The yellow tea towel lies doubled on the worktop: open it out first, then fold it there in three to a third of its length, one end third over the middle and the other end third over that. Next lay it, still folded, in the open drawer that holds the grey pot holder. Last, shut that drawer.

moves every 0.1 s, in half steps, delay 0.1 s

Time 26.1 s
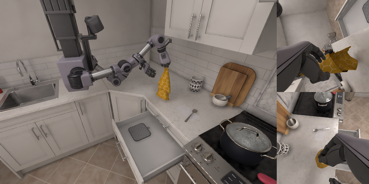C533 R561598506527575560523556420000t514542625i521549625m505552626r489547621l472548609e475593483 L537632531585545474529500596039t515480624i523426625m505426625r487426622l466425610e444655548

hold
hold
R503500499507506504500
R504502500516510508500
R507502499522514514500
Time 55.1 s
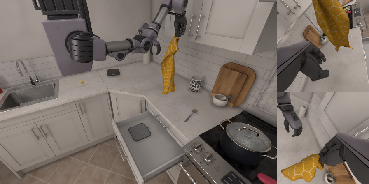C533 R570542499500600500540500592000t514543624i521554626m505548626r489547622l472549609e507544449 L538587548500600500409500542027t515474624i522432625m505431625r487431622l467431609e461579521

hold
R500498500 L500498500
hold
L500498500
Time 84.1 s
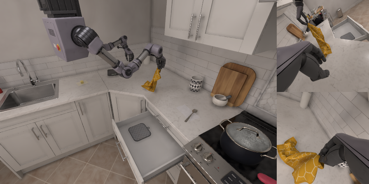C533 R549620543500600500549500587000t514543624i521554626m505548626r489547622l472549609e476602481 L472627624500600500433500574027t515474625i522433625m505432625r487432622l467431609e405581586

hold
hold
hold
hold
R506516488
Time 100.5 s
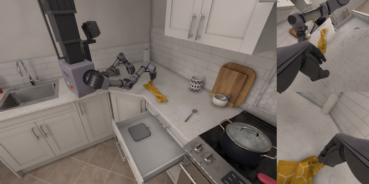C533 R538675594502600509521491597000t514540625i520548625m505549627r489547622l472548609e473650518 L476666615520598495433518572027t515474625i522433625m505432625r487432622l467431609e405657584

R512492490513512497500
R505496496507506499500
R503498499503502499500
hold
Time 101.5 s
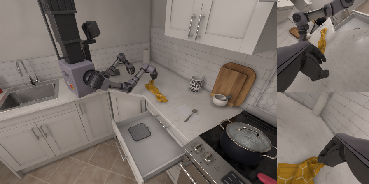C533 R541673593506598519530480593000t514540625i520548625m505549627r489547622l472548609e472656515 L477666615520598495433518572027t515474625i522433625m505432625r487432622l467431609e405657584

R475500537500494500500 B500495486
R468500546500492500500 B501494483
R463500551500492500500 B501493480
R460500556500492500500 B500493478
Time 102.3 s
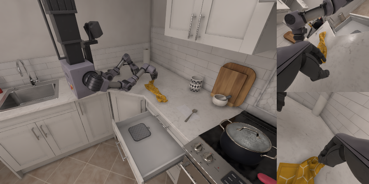C533 R541673592506598519530480593000t514540625i520548625m505549627r489547622l472548609e471648512 L493666600520598493441518579027t515474625i522433625m505432625r487432622l467431609e419657576

R472500542 B500495485
R479502532500496500500 B499496488
R487500520 B499497492
R495498511
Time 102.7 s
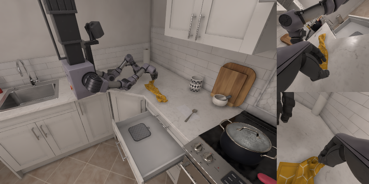C533 R541674592506598519530481593000t514540625i520548625m505549627r489547622l472548609e471645511 L498666594519598492444518581027t515474625i522433625m505432625r487432622l467431609e423657574

hold
hold
hold
hold
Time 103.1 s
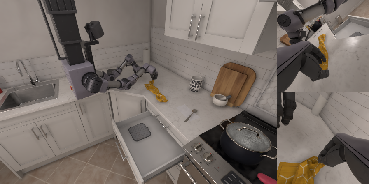C533 R541673592506598519530480593000t514540625i520548625m505549627r489547622l472548609e471644511 L499666593519598492444518581027t515474625i522433625m505432625r487432622l467431609e423657573

R500500500 L514510494504502502500t500499500
L529518488507502504500
L542526483509504505500
L548530482512504504500m500501500
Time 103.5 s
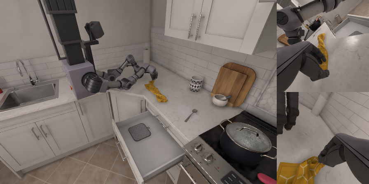C533 R541673592506598519530480593000t514540625i520548625m505549627r489547622l472548609e471644511 L502668592518598494445514582026t515473625i522433625m505432625r487432622l467431609e427654570

L551534479513504505500
L549532478513504505500
L548532480512504506500
L545532482513504505500
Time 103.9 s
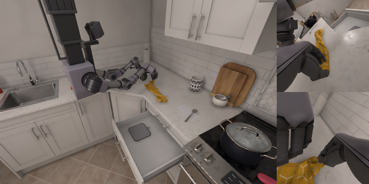C533 R541673592506598519530480593000t514540625i520548625m505549627r489547622l472548609e471644511 L511674588514599501447506585025t515473625i522433625m505433625r487432622l467431609e432649566

L534532486
L522532489
L513530493500500500500
L513528493
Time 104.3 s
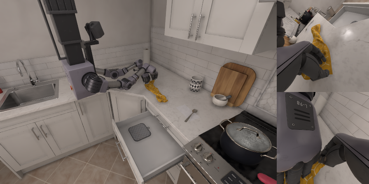C533 R541673592506598519530480593000t514540625i520548625m505549627r489547622l472548609e471644511 L519682585512599507449500586025t515473625i522433625m505433625r487432622l467431609e436642564

L512522495
L506518496
L503508499
hold
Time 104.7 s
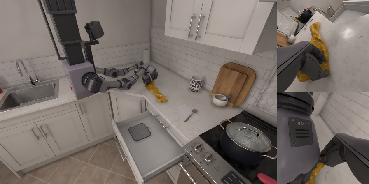C533 R541673592506598519530480593000t514540625i520548625m505549627r489547622l472548609e471644511 L521686584512599507449500586025t515473625i522433625m505433625r487432622l467431609e436640564

hold
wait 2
L500502500
L500504500
L500506500
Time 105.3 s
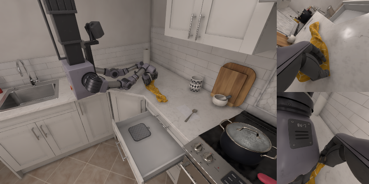C533 R541673592506598519530480593000t514540625i520548625m505549627r489547622l472548609e471644511 L521687584512599507449500586025t515473625i522433625m505433625r487432622l467431609e436640564

L502506501
L502506501
hold
Lt500496500i500502501m500503501r500504500l501503500
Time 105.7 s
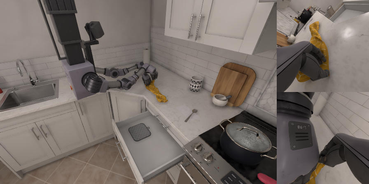C533 R542673592506598519530480593000t514540625i520548625m505549627r489547622l472548609e471644511 L521687584512599507449501586025t515473625i522433625m505433625r487432622l467431609e437640564

L498506499t500495500i500503501m500504501r500505500l501505500
Lt500495500i500504500m500505500r500505500l501505500
Lt500495500i499506500m500506500r500505500l501505500
Lt500495500i499506500m500506500r500505500l501505500
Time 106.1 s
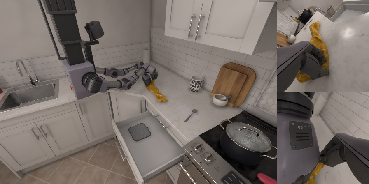C533 R542673592506598519530480593000t514540625i520548625m505549627r489547622l472548609e471644511 L521687584512599506449501586017t515469625i522436626m505437626r488437622l468436609e437640564

Lt500495500i500505500m500506500r500505500l501505500
Lt500495500i499506500m500506500r500505500l501505500
Lt500495500i499506500m500506500r500505500l501505500
L496508500t500495500i499506500m500506500r500506500l501505500
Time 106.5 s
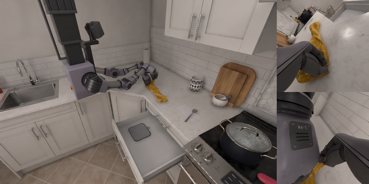C533 R542673592506598519530480593000t514540625i520548625m505549627r489547622l472548609e471644511 L522687584512599506449501586002t515462625i521444626m505446626r488444622l470443609e437640564

Lt500495500i499506499m500507499r501506500l501505500
Lt500492499i499507498r501506500l501505500
Lt500494499i500503499m500503499l501505500
Lt501487496i499507498m500506497
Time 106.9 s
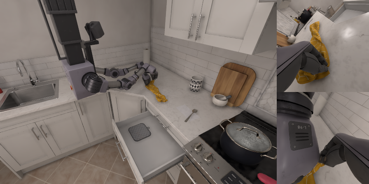C533 R542673592506598519530480593000t514540625i520548625m505549627r489547622l472548609e471644511 L521687584512599507449501586000t515462626i521448626m505449627r489450622l471448610e437640564

Lt502479492i499511496m500508496
Lt503474489i499514494m500510495
Lr500501500
L498506499i499513495
hold
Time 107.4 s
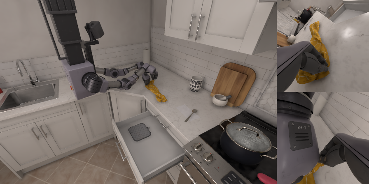C533 R542673592506598519530480593000t514540625i520548625m505549627r489547622l472548609e471644511 L521687584512599507449501586000t514461626i521450626m505449627r489453622l472452610e437640564

Lt503474490
L499508497
hold
L499506497
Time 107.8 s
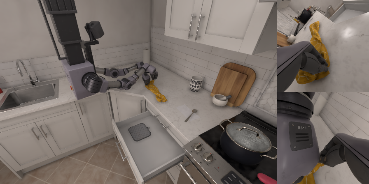C533 R541673592506598519530480593000t514540625i520548625m505549627r489547622l472548609e471644511 L521687584512599507449500586000t514461626i521452625m505450627r489453622l472452610e437640564

hold
hold
L499506497
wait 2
L496496498499500502500
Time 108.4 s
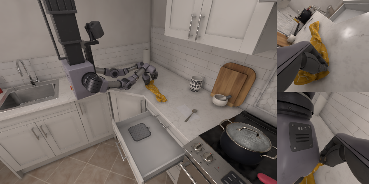C533 R541673592506598519530480593000t514540625i520548625m505549627r489547622l472548609e471644511 L521687584512599507449500586000t514460625i520454624m505450627r489453622l472452609e437640564

L492486498498500504500
L487474498497498505500
L485470499497496505500t503481493i499506497m500508496
L481470497496496507500t503486496i500503499m500507497
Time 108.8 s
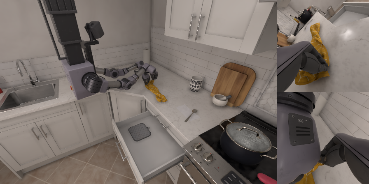C533 R541673592506598519530480593000t514540625i520548625m505549627r489547622l472548609e471644511 L519683584509599506448500585000t514460625i520453625m505449627r489453622l472452609e436641563

L476474494494494508500
L472476493493492510500
L472480493493494510500t502485495i500506498
L478484495495496509500
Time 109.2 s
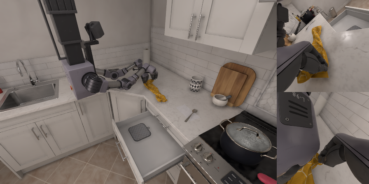C533 R541673592506598519530480593000t514540625i520548625m505549627r489547622l472548609e471644511 L514678582503600502444500583000t514460626i520452625m505449627r489453622l472452609e435644563

L486490497497496505500
L492496498498498504500
Rm500492495
L500500500
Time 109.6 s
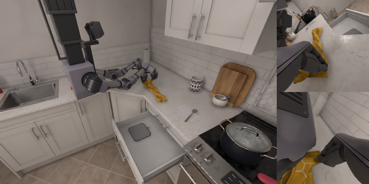C533 R541673592506598519530480593000t514541625i520548625m505549627r489547622l472548609e471644511 L511677582500600500442500582000t514460626i520452625m505449627r489453622l472452609e434646562

hold
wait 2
R498512499497500501500
R496522495495498502500
R496524495493498501500
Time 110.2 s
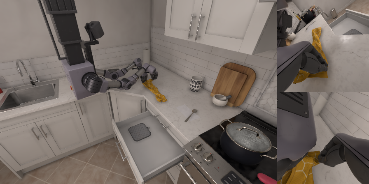C533 R541675592505598518530482594000t514541625i520548625m505549626r489547622l472548609e471645511 L511676582500600500443500582000t514460626i520452625m505449627r489453622l472452609e435646562

R497520496495500502500t504522491
R498512499497500501500t503513494i500497498m500499497r499506501l499506501
Rt502497499i501511501m500510499r499513501l497513501
Rt501485500i502520501m500515500r498521500l496521501
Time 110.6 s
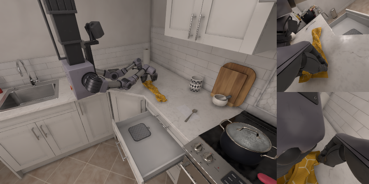C533 R541678591505599515530485594000t514541624i520548625m505549626r489548622l471550609e471644511 L511676582500600500443500582000t514460626i520452625m505449627r489453622l472452609e435646562

Rt501483501m500518501r498517500l497514500
Ri501512500m500512500r499508499l499506499
Rt500495500r500503499l499503499
hold
